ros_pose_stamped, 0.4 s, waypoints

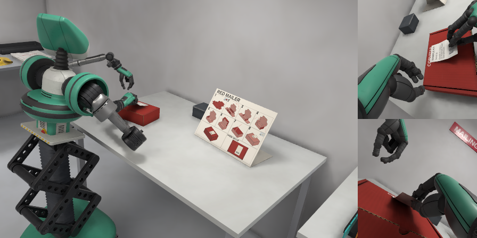R 520 -18 115, 81 6 -58, 58 3 82, 0, tips 15 41 124, 24 52 125, 6 53 125, -10 43 56, -22 41 51. L 580 122 163, 0 -1 -100, -61 79 -1, 12, tips 15 -33 124, 24 -60 125, 6 -60 125, -10 -40 66, -22 -39 60. Base. Camera -749 -1347 858, 72 55 -42, 63 -77 6
right_pose: {position: {x: 0.5204, y: -0.0175, z: 0.1149}, orientation: {x: 0.608, y: 0.647, z: 0.337, w: 0.312}}
right_gripper: {position: 0.0000}
right_thumb: {thumb_x: 0.0151, thumb_y: 0.0413, thumb_z: 0.1238}
right_index: {index_x: 0.0237, index_y: 0.0522, index_z: 0.1255}
right_middle: {middle_x: 0.0063, middle_y: 0.0531, middle_z: 0.1247}
right_ring: {ring_x: -0.0098, ring_y: 0.0431, ring_z: 0.0560}
right_little: {little_x: -0.0219, little_y: 0.0415, little_z: 0.0508}
left_pose: {position: {x: 0.5798, y: 0.1218, z: 0.1628}, orientation: {x: 0.321, y: -0.947, z: 0.003, w: 0.001}}
left_gripper: {position: 0.0120}
left_thumb: {thumb_x: 0.0152, thumb_y: -0.0332, thumb_z: 0.1244}
left_index: {index_x: 0.0235, index_y: -0.0604, index_z: 0.1255}
left_middle: {middle_x: 0.0062, middle_y: -0.0601, middle_z: 0.1252}
left_ring: {ring_x: -0.0098, ring_y: -0.0401, ring_z: 0.0665}
left_little: {little_x: -0.0216, little_y: -0.0387, little_z: 0.0601}
base: {forward: 0.0000, left: 0.0000, turn_left: 0.000}

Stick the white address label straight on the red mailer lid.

right_pose: {position: {x: 0.5180, y: -0.0181, z: 0.1147}, orientation: {x: 0.608, y: 0.647, z: 0.337, w: 0.312}}
right_thumb: {thumb_x: 0.0142, thumb_y: 0.0503, thumb_z: 0.1208}
right_index: {index_x: 0.0223, index_y: 0.0474, index_z: 0.1233}
right_middle: {middle_x: 0.0054, middle_y: 0.0491, middle_z: 0.1229}
right_ring: {ring_x: -0.0100, ring_y: 0.0425, ring_z: 0.0558}
right_little: {little_x: -0.0215, little_y: 0.0415, little_z: 0.0511}
left_pose: {position: {x: 0.5977, y: 0.0622, z: 0.1379}, orientation: {x: 0.182, y: -0.983, z: 0.004, w: -0.001}}
left_gripper: {position: 0.0122}
left_thumb: {thumb_x: 0.0153, thumb_y: -0.0338, thumb_z: 0.1244}
left_index: {index_x: 0.0238, index_y: -0.0611, index_z: 0.1253}
left_middle: {middle_x: 0.0069, middle_y: -0.0605, middle_z: 0.1252}
left_ring: {ring_x: -0.0098, ring_y: -0.0409, ring_z: 0.0660}
left_little: {little_x: -0.0214, little_y: -0.0387, little_z: 0.0601}
